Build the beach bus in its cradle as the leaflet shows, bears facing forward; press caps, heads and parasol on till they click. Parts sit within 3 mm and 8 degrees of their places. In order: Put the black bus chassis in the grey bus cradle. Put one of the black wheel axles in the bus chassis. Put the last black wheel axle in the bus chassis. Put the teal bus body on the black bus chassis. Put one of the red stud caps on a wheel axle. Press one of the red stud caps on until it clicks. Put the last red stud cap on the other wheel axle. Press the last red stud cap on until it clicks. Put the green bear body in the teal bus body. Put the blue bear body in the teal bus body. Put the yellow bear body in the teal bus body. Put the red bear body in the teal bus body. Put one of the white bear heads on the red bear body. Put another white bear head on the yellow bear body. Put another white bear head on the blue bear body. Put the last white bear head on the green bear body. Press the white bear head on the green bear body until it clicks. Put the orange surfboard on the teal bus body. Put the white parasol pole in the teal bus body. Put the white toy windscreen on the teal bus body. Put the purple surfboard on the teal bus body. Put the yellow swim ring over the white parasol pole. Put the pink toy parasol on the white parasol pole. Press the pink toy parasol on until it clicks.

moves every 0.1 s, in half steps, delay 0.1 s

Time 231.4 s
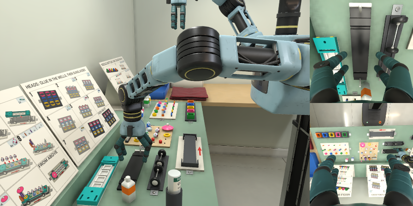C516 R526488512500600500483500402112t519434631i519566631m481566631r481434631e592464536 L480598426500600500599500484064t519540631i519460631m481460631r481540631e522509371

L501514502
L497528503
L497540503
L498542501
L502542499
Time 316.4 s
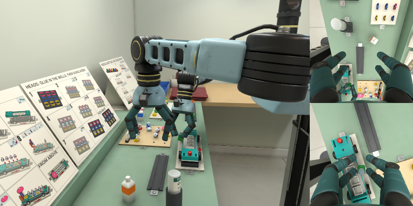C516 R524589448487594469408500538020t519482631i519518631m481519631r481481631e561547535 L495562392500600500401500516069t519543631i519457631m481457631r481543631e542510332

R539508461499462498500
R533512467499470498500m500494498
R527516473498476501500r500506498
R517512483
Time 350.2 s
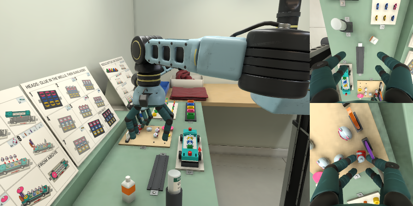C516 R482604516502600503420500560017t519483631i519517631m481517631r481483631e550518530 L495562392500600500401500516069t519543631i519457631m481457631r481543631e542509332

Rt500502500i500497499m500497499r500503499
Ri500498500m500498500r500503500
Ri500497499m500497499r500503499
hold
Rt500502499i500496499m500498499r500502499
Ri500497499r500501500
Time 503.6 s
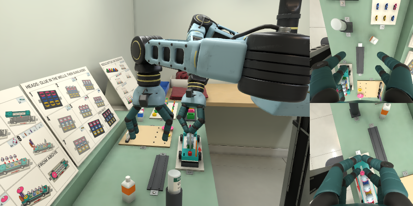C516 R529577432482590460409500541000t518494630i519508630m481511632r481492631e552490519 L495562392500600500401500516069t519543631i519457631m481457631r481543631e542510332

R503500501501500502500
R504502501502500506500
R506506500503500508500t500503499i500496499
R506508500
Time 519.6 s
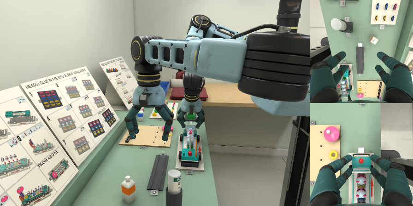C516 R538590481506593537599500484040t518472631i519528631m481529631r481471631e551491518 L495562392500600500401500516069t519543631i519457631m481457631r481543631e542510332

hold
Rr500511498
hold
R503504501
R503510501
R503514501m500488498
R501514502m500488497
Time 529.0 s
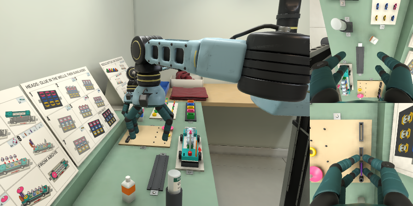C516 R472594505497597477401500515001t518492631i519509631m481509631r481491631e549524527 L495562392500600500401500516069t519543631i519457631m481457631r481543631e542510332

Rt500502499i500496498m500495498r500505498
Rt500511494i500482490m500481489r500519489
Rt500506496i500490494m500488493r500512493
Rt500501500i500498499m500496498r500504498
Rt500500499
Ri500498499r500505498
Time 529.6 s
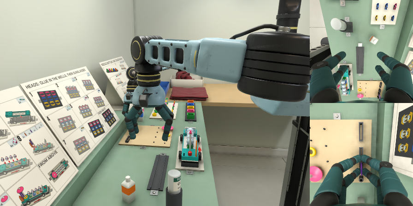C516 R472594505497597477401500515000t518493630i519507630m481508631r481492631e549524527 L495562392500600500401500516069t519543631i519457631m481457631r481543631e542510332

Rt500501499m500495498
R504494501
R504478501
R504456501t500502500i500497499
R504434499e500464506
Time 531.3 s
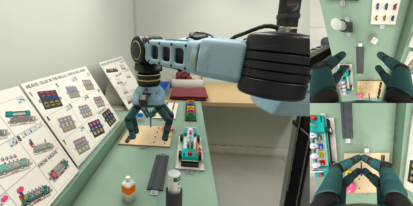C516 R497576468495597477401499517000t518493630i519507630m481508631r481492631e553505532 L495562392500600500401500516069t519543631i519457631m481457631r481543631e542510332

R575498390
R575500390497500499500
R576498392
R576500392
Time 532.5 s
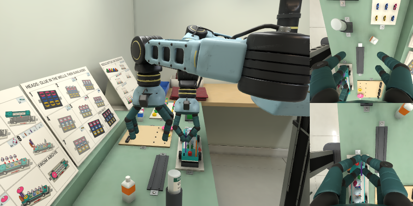C516 R525582425496597476401500516000t518493630i519507630m481508631r481492631e545502508 L495562392500600500401500516069t519543631i519457631m481457631r481543631e542510332

R503500501
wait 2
R501500502
R497502503501500502500
R495506504
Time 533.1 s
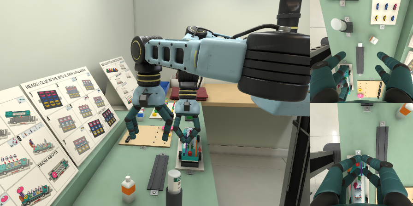C516 R524582425496597476401500516000t518493630i519507630m481508631r481492631e545502508 L495562392500600500401500516069t519543631i519457631m481457631r481543631e542510332

R495506504
R497508503501500502500
R499508503
R501508502
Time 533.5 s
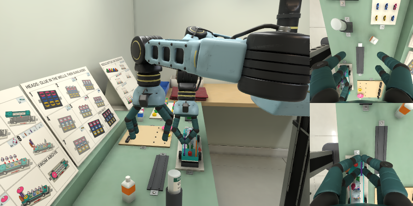C516 R523584426495597477401499516000t518493630i519507630m481508631r481492631e544502507 L495562392500600500401500516069t519543631i519457631m481457631r481543631e542510332

R503508501
hold
hold
hold
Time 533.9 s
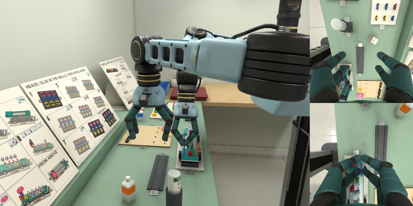C516 R523585426495597477401499517000t518493630i519507630m481508631r481492631e544503507 L495562392500600500401500516069t519543631i519457631m481457631r481543631e542510332

R503500501
R503506501
R503512501
R503514501
R503512501
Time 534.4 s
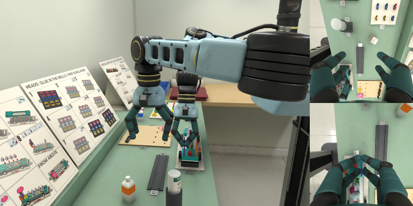C516 R523586426495597477401499517000t518493630i519507630m481508631r481492631e544504507 L495562392500600500401500516069t519543631i519457631m481457631r481543631e542510332

R503508501
hold
hold
hold
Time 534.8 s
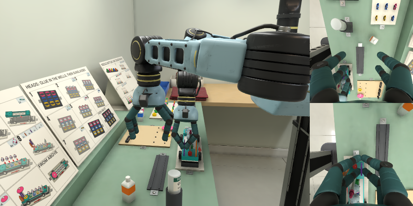C516 R523588425495597477401499516000t518493630i519507630m481508631r481492631e544504507 L495562392500600500401500516069t519543631i519457631m481457631r481543631e542510332

Rr500505498
Rt500499500i500500499m500498499r500502499
Rt500495500i500505500m500503499r500497499
Rt500492501i500508501m500506500r500494500
Rm500506500r500494500
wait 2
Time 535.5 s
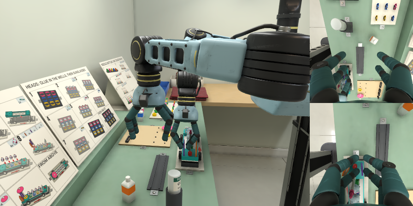C516 R523588425495597477401499516012t518485631i519514631m481514631r481486631e544504507 L495562392500600500401500516069t519543631i519457631m481457631r481543631e542510332

hold
R501478504
R501458504
R503444501496506501500
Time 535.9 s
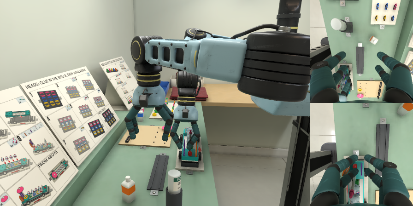C516 R523586426495597477401499517013t518485631i519514631m481515631r481485631e544503507 L495562392500600500401500516069t519543631i519457631m481457631r481543631e542510332

R503442501494516502500
R503442508492528503500
R502446516491538503500t500494500i500506500m500505500r500495500
R499458528489544504500t500487500i500514500m500513500r500487500e522458532
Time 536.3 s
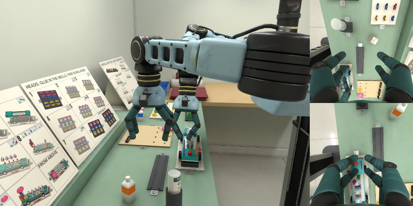C516 R523577426491596474404498527014t518485631i519515631m481515631r481485631e547497511 L495562392500600500401500516069t519543631i519457631m481457631r481543631e542510332

R497472539487546505500
R495484546487548505500
R495490551489548504500
R495494557489548506500
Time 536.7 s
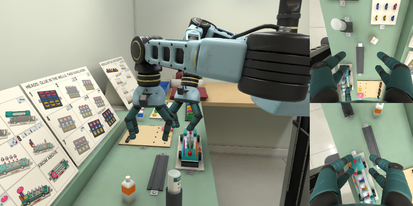C516 R522572433479593471416499555039t518472631i519528631m481527631r481473631e551491518 L495562392500600500401500516069t519543631i519457631m481457631r481543631e542510332

R496498559490548508500
R495500563491546510500
R495500563493546509500
R493500564493546509500
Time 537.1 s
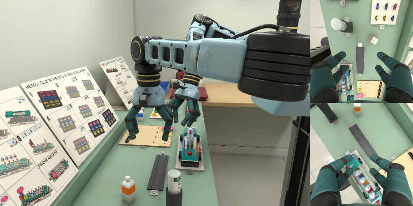C516 R521572442469591472432499573040t518472631i519528631m481528631r481472631e555488525 L495562392500600500401500516069t519543631i519457631m481457631r481543631e542510332

R493500564493548511500
R493500564493548511500
R493500564494548513500e520496525
R493500562496548512500
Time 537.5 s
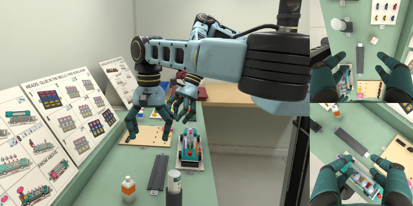C516 R519572453457588479454499589040t518472631i519528631m481528631r481472631e559487531 L495562392500600500401500516069t519543631i519457631m481457631r481543631e542510332

R494500561496548512500
R493500562498548511500
R493500562498548513500
R493500562500548513500
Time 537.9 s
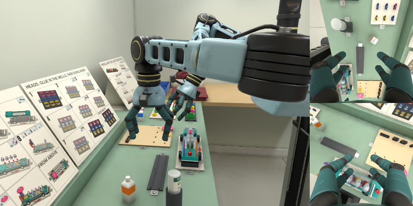C516 R517572465445583492484499599040t518472631i519528631m481528631r481472631e561488534 L495562392500600500401500516069t519543631i519457631m481457631r481543631e542510332

R493500562500548513500
R493500562500548513500e498502501
R493500562503548514500
R493500562503548514500
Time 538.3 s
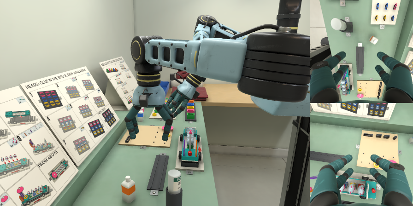C516 R515572474440579505508500600040t518472631i519528631m481528631r481472631e562489536 L495562392500600500401500516069t519543631i519457631m481457631r481543631e542510332

R492502560505548513500
R493506558505548513500
R493510551507548513500
R495518544507548513500
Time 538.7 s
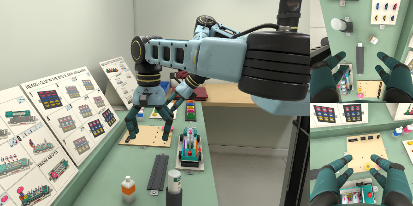C516 R513572485438574524535500594040t518472631i519528631m481528631r481472631e560490535 L495562392500600500401500516069t519543631i519457631m481457631r481543631e542510332

R495524538508548512500
R496532529508548512500
R497538522508548510500e456538448
R498548513508548510500e454544436
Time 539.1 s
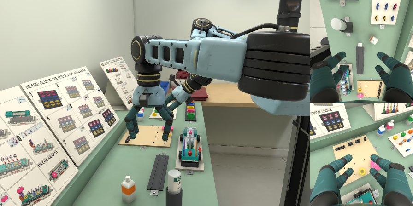C516 R512576491442569544560500580040t518472631i519528631m481528631r481472631e553495528 L495562392500600500401500516069t519543631i519457631m481457631r481543631e542510332

R499554509510548509500e454556438
R501560502512548509500e456562431
R500560500512546509500e462570435
R501560497509544507500
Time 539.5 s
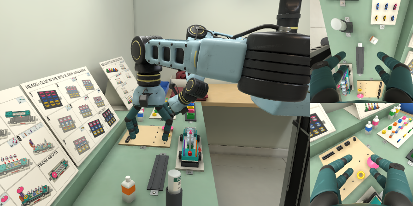C516 R512585493454563562580499560040t518472631i519528631m481528631r481472631e546505517 L495562392500600500401500516069t519543631i519457631m481457631r481543631e542510332

R502556499509540507500
R502546499508534506500
R502534499506524504500
R502520499503514503500
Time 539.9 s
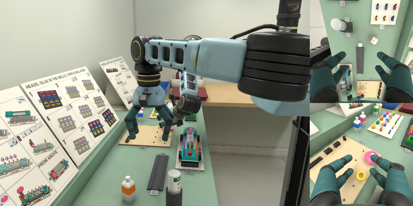C516 R512594493468558575592499540040t518472631i519528631m481528631r481472631e543515509 L495562392500600500401500516069t519543631i519457631m481457631r481543631e542510332

hold
R503502501500502500500
hold
hold
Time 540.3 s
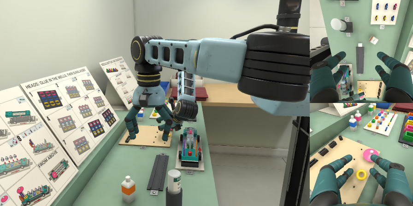C516 R512596493471557577593499536040t518472631i519528631m481528631r481472631e543517508 L495562392500600500401500516069t519543631i519457631m481457631r481543631e542510332

hold
R503514501498500501500
R503530501
R503536501
R503532501
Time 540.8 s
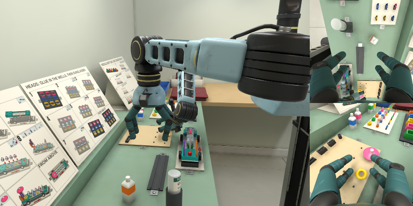C516 R512600493471557577593500536040t518472631i519528631m481528631r481472631e543519507 L495562392500600500401500516069t519543631i519457631m481457631r481543631e542510332

R503524501
R503518501
hold
hold
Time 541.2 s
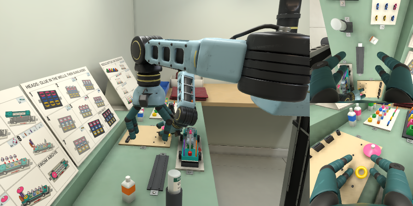C516 R512604493471557577593500536040t518472631i519528631m481528631r481472631e542522507 L495562392500600500401500516069t519543631i519457631m481457631r481543631e542510332

hold
Rt500506500i500495500m500495500r500505500
hold
Ri500495500m500495500
Ri500498500m500498500r500501500
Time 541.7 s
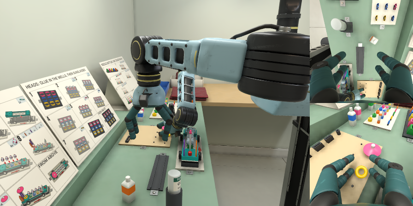C516 R512603493471557577593500536029t518478631i519524631m481526631r481475631e542522507 L495562392500600500401500516069t519543631i519457631m481457631r481543631e542510332

Rt500502499i500497499m500495499r500503499
Ri500497499
Rt500499500i500499500m500495500r500504500
Rt500499500
Rm500494500
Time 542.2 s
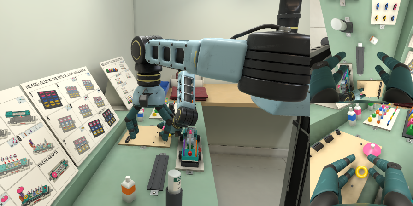C516 R512604493471557577593500536027t518479631i519522631m481525632r481478631e542522507 L495562392500600500401500516069t519543631i519457631m481457631r481543631e542510332

Rm500494499
Rm500493498r500502500
R500492500498502501500
R502474493496504501500m500492498
R507446483491508499500
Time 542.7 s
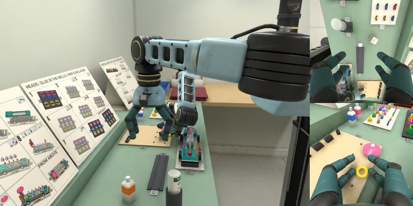C516 R512603493471558576594500535028t518478631i519522631m481523631r481478631e542521507 L495562392500600500401500516069t519543631i519457631m481457631r481543631e542510332

R512420468489514498500m500494499
R517398458483520495500
R518384449482524496500r500504499e506422494
R521380441479528495500e510400475
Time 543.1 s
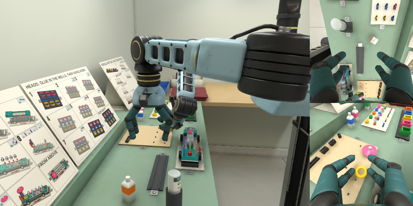C516 R514587486480565573597501526027t518478631i519522631m481521631r481476632e543512509 L495562392500600500401500516069t519543631i519457631m481457631r481543631e542510332

R524382430479530495500r500505499e515392454
R530400413479530495500m500496499e518406438
R537428395478530497500r500506499e514440431
R542458381476530498500r500506498e506476428
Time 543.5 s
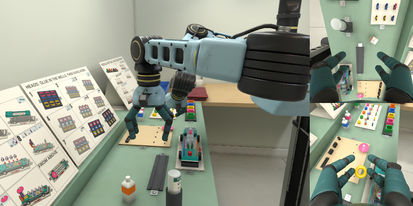C516 R518572475491573568599501512027t518478631i519522631m481521631r481476632e546496500 L495562392500600500401500516069t519543631i519457631m481457631r481543631e542510332

R544480374476530498500
R544494374477530500500m500496499r500506498
R542502381477528500500m500496499
R538508399481524500500
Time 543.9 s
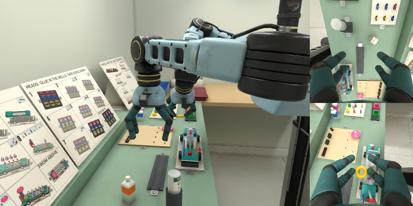C516 R525568453502581558600501495027t518478631i519522631m481522631r481477631e546497488 L494562392500600500401500516069t519543631i519457631m481457631r481543631e542510332

R532516423485518501500r500506499
R522518450490512501500
hold
Rr500506498
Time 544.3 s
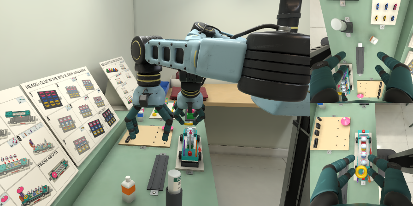C516 R530571441507585552599501484027t518478631i519522631m481522631r481478631e546500482 L495562392500600500401500516069t519543631i519457631m481457631r481543631e542510332

Rr500507498
hold
Rm500495498
R503500501
